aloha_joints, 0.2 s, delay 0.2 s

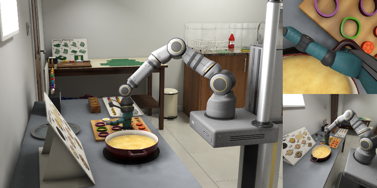R joints 39 50 25 91 -8 50 82, 488 -72 848, 5 78 -62, -14 -61 -78, 62, tips 100 2 44, 21 74 89, 3 78 93. Torso joints 581. Base. Camera 749 1400 1424, -21 -95 -24, -98 22 0
[0.681, 0.878, 0.438, 1.585, -0.136, 0.873, 1.440, 0.76, 0.100, 0.002, 0.044, 0.021, 0.074, 0.089, 0.003, 0.078, 0.093, 0.581, 0.000, 0.000, 0.000]

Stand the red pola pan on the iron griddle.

[0.475, 0.795, 0.294, 1.663, -0.276, 0.778, 1.661, 0.77, 0.100, 0.002, 0.044, 0.021, 0.074, 0.089, 0.003, 0.079, 0.093, 0.581, 0.000, 0.000, 0.000]
